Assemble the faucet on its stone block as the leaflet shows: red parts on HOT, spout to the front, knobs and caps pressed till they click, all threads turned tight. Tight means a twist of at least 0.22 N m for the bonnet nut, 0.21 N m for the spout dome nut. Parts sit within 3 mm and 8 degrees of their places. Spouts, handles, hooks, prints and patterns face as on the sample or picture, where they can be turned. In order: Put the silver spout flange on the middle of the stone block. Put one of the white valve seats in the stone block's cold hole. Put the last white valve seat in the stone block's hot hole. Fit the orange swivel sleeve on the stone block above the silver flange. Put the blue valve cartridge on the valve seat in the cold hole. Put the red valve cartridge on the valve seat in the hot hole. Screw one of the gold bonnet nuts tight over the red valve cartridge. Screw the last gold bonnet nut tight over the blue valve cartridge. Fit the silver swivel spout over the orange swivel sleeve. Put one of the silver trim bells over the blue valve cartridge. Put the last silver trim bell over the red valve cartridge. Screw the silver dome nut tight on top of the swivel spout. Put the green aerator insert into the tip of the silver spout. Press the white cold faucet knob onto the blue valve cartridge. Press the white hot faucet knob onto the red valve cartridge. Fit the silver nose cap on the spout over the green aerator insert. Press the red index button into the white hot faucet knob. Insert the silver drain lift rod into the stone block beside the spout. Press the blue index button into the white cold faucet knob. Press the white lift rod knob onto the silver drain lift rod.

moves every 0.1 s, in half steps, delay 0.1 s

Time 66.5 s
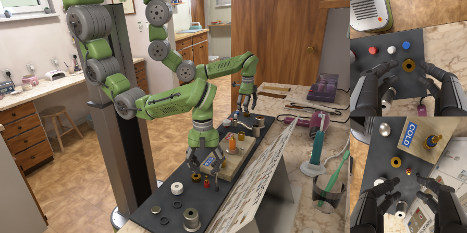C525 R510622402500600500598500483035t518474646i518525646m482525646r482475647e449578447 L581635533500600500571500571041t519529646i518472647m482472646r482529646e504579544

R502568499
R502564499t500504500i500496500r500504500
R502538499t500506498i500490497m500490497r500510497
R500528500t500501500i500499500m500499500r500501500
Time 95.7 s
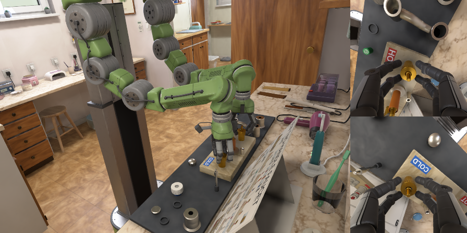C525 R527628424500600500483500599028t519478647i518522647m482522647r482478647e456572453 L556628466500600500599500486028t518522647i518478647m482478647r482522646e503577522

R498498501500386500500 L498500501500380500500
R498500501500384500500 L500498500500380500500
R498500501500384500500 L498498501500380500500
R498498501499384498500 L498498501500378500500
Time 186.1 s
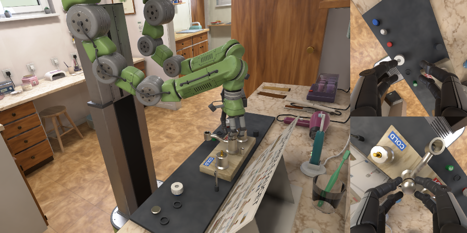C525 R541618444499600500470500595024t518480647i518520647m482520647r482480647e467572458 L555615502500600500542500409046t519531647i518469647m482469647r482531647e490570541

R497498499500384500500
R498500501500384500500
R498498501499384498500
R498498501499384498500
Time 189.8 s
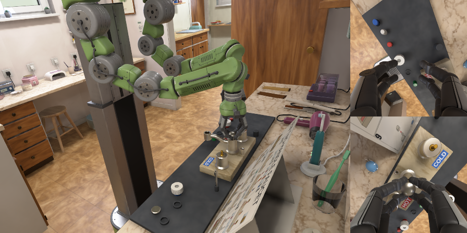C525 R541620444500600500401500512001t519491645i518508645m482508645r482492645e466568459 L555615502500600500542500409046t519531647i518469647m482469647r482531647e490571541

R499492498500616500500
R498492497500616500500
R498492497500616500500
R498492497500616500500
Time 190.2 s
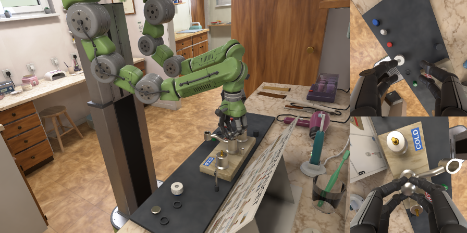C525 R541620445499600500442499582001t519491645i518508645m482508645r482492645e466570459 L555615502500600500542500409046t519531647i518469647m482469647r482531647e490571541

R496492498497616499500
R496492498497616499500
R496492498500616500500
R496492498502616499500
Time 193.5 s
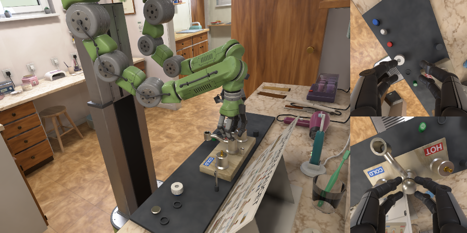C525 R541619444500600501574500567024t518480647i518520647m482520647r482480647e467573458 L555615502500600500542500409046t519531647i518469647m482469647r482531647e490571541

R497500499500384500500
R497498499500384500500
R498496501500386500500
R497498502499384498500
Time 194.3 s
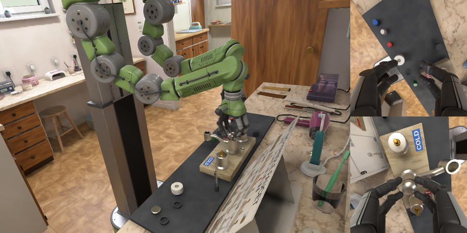C525 R541619444500600500434500575024t518480647i518520647m482520647r482480647e467569458 L555615502500600500542500409046t519531647i518469647m482469647r482531647e490571541

R498498501500384500500
R498498501500384500500
R497498499500386500500
R496498500500386500500
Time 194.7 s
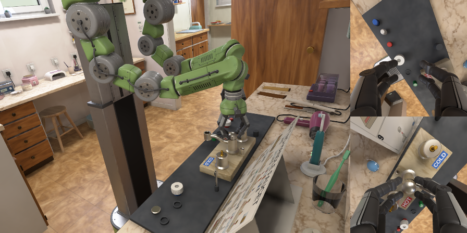C525 R541619444500600500400500490024t518480647i518520647m482520647r482480647e466567459 L555615502500600500542500409046t519531647i518469647m482469647r482531647e490571541

R497498499502384499500
R497498499502384499500
R497500499499384498500
R498498501499386498500
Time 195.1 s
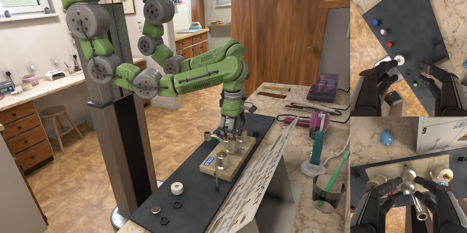C525 R541619444500600500440500420024t518480647i518520647m482520647r482480647e466564459 L555615502500600500542500409046t519531647i518469647m482469647r482531647e490571541

R498498501500392500500
R497498499500400500500
R497500499500420500500
R498498501500446500500
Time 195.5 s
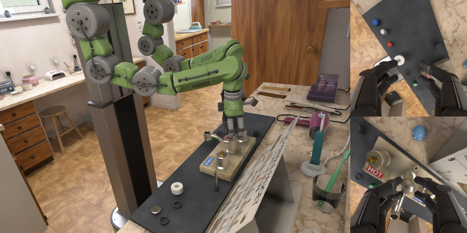C525 R541619444500600500513500401024t518480647i518520647m482520647r482480647e465562459 L555615502500600500542500409046t519531647i518469647m482469647r482531647e490571541

R498498501500472500500
hold
hold
R497502499t500503500i500497500m500497500r500503500
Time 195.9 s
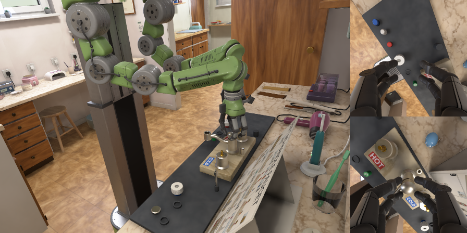C525 R541619444500600500538500408024t518480647i518520647m482520647r482480647e465561459 L555615502500600500542500409046t519531647i518469647m482469647r482531647e490571541

R496504500t500505500i500495500m500495500r500505500
Rt500505500i500495500m500495500r500505500
R498500501500502500500t500505500i500495500m500495500r500506500
R498498501500518500500t500505500i500495500m500495500r500506500
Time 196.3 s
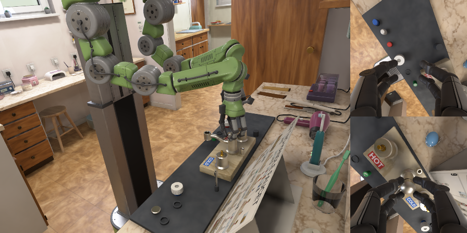C525 R541619444500600500538500407016t518484647i518516647m482516647r482484647e465561459 L555615502500600500542500409046t519531647i518469647m482469647r482531647e490571541

R498498501500538500500t500500499i500495500m500495500r500506500
R497498499500566500500t500499500i500497500m500495500r500506500
R497500499500588500500t500501499m500499499r500501499
R497498499499604498500t500507499i500493497m500493497r500507497
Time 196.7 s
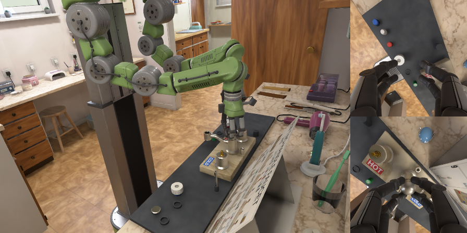C525 R541619444500600500513500401011t519485647i518512647m482512647r482489647e465562459 L555615502500600500542500409046t519531647i518469647m482469647r482531647e490571541

R498498501499610498500t500511496i500487494m500487494r500512494
R500498500500614500500t500513495i500483492m500484493r500517492
R499496498500616500500m500486493
R499494498499616498500t499510496i500485493m500487494
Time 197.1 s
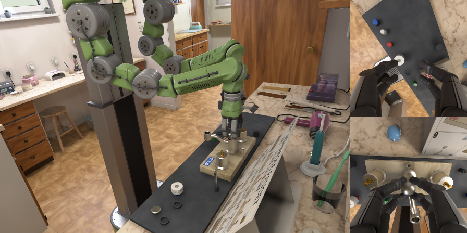C525 R541620444500600500440500420003t519490645i518509646m482508645r482492645e466565459 L555615502500600500542500409046t519531647i518469647m482469647r482531647e490571541

R499494498499616498500m500487494
R499494498500616500500
R499494498500616500500
R499494498499616498500
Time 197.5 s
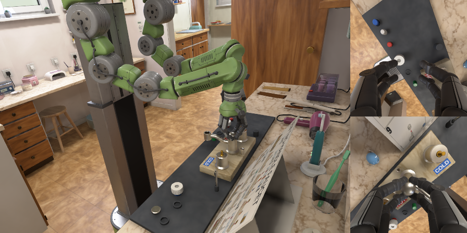C525 R541620444500600500400500491002t519491645i518508646m482507645r482492645e466568459 L555615502500600500542500409046t519531647i518469647m482469647r482531647e490571541

R498494497499618498500
R498494497500616500500
R498494497500616500500
R498494497500616500500
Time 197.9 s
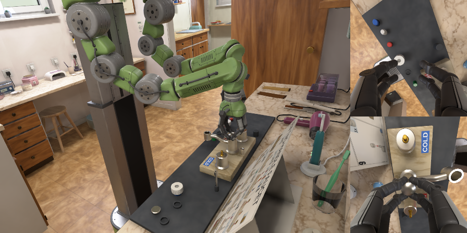C525 R541620445500600500426500568001t519491645i518509646m482507645r482493645e466570459 L555615503500600500542500409046t519531647i518469647m482469647r482531647e490571541

R496494498500616500500
R496494498500616500500
R496494498500616500500
R496494498500616500500
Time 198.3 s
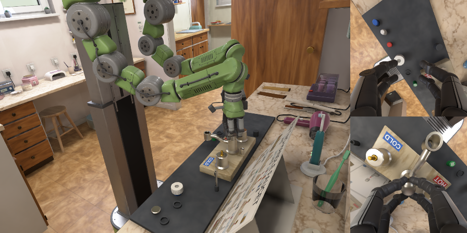C525 R541620444500600500500500600001t519491645i518509646m482507645r482493645e467572458 L555615502500600500542500409046t519531647i518469647m482469647r482531647e490571541

R496494498500616500500
R496492498500616500500
R496492498500616500500
R497492499500616500500
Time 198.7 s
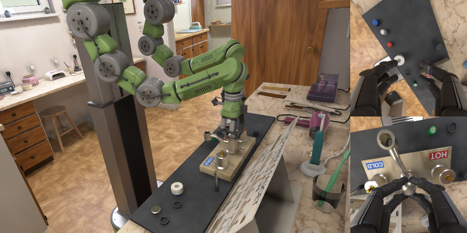C525 R541620444500600500574500567001t519492645i518509646m482507645r482493645e467573458 L555615502500600500542500409046t519531647i518469647m482469647r482531647e490571541

R497492499499616498500
R497492499499616498500
R497492499500616500500
R497492499500610500500
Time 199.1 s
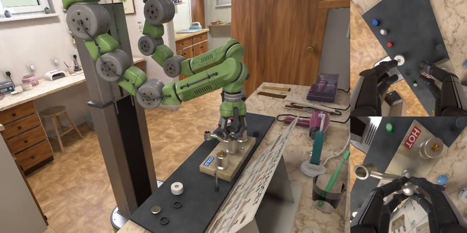C525 R541620444500600500600500490002t519491645i518509646m482507645r482493645e467575458 L555615502500600500542500409046t519531647i518469647m482469647r482531647e490571541

R497492499499600498500
R497492499499580498500
R497492499500556500500
R497492499500528500500
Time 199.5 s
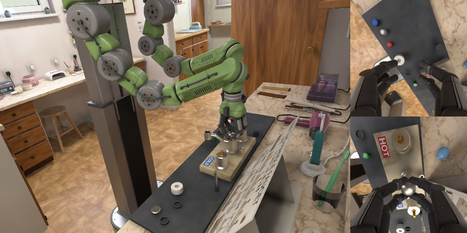C525 R541620444500600500569500428002t519491646i518509646m482507645r482493645e467576458 L555615502500600500542500409046t519531647i518469647m482469647r482531647e490571541

hold
R497492499499502498500
hold
hold
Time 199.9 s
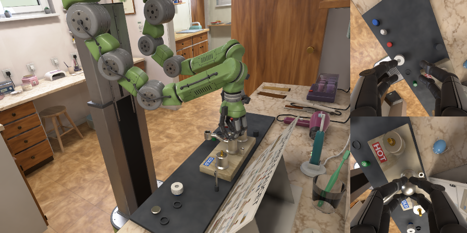C525 R541620444500600500559500420002t519491646i518509646m482507645r482493645e467576458 L555615502500600500542500409046t519531647i518469647m482469647r482531647e490571541

Ri500485493
R497490499t499504497i500491495m500492496r500508496
Rt499496500i500502499m500504500r500496500
R497490499500496500500t499490501i500510500m500512501r500488501
R498490501500480500500t499490501i500511501m500513501r500488501
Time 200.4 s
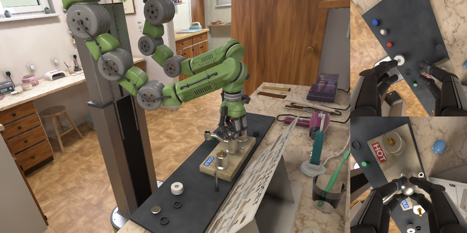C525 R541620444500600500559500420004t519490646i518509646m482508645r482492646e467576458 L555615502500600500542500409046t519531647i518469647m482469647r482531647e490571541

R497494502502460499500t499492501i500510501m500512501r500489500
R494502501501430502500i500504501m500505501
R496502500500406500500t500499500i500501500m500501500r500499500
R498502501500390500500t500501500m500499500
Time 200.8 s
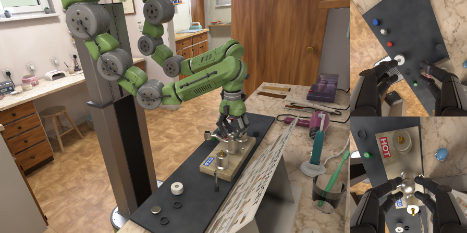C525 R541619444500600500580500439026t518479647i518520647m482521646r482479646e468575458 L555615502500600500542500409046t519531647i518469647m482469647r482531647e490571541

R498500501500382500500r500502500
R497498499500376500500
R496498500500374500500
R497498499500376500500
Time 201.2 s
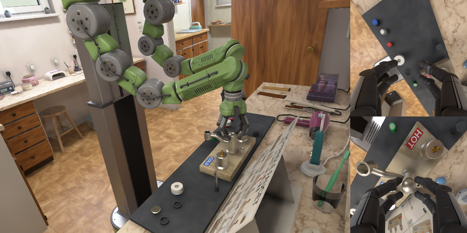C525 R541619444500600500600500507025t518480647i518520647m482520647r482479646e467574458 L555615502500600500542500409046t519531647i518469647m482469647r482531647e490571541

R498500501500376500500
R498500501500376500500
R498498501500376500500
R498498501500376500500
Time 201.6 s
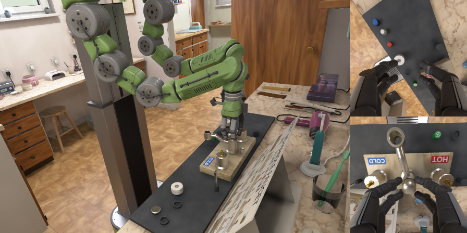C525 R541619444500600501547500588025t518480647i518520647m482520646r482480646e467573458 L555615502500600500542500409046t519531647i518469647m482469647r482531647e490571541

R496498500500376500500
R496498500499376498500
R497498499499376498500
R498498501500376500500
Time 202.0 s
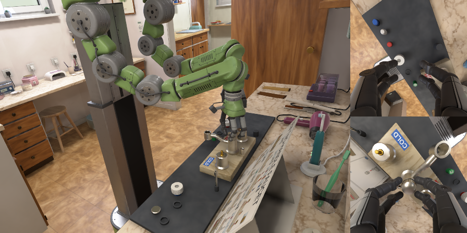C525 R541619444500600500462500592024t518480647i518520647m482520646r482480646e467571458 L555615502500600500542500409046t519531647i518469647m482469647r482531647e490571541

R498500501500374500500
R498498501500376500500
R497498499500376500500
R497498499500376500500
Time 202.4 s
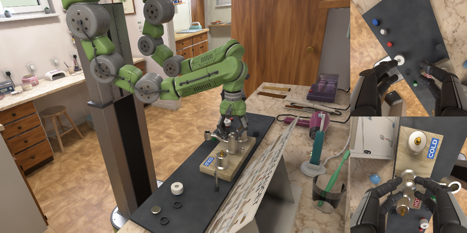C525 R541619444500600500404500527024t518480647i518520647m482520646r482480646e467568459 L555615502500600500542500409046t519531647i518469647m482469647r482531647e490571541

R497498499499378498500
R496498500500384500500
R497500502500392500500
R498498501500416500500
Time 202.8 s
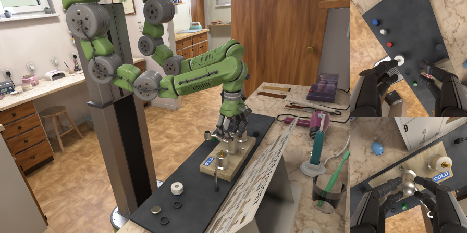C525 R541619444500600499417500444024t518480647i518520647m482520646r482480646e466566459 L555615502500600500542500409046t519531647i518469647m482469647r482531647e490571541

R497500499500440500500
R499498498500468500500
hold
hold
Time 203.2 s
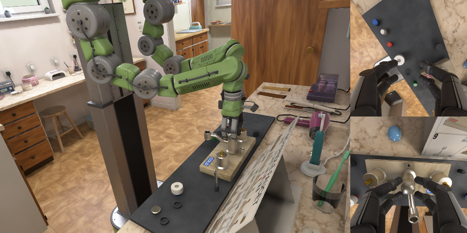C525 R541619444500600499451499413024t518480647i518520647m482520646r482480646e466565459 L555615502500600500542500409046t519531647i518469647m482469647r482531647e490571541

hold
R497500502t500506500i500495500m500495500r500505500
R497502502
Rt500506500i500495500m500495500
R497500499502504499500t500506500i500495500m500495500r500505500
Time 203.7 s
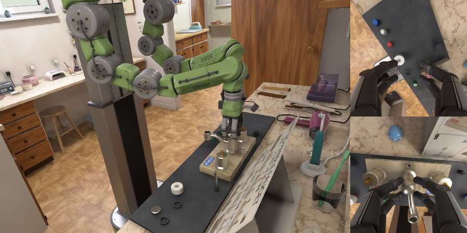C525 R541619444500600499451499413017t518484647i518517647m482517647r482483646e466565459 L555615502500600500542500409046t519531647i518469647m482469647r482531647e490571541

R497500499502516499500t500501499i500495500m500495500r500505500
R497500499500534500500i500495500m500495500r500505500
R497498499500558500500i500495500m500495500r500499500
R497498499499576498500t500501500i500499500m500499500r500501500
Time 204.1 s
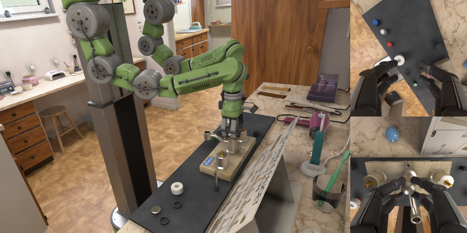C525 R541620444500600500441500419010t518486647i518512647m482512647r482487647e466565459 L555615502500600500542500409046t519531647i518469647m482469647r482531647e490571541

R498498501500590500500t500506498i500494497m500493497r500507497
R500498500500598500500t500510497i500489495m500487494r500515494
R500498500500602500500t500512495i500485493m500484492r500518492
R499496498498604501500m500484492r500516493
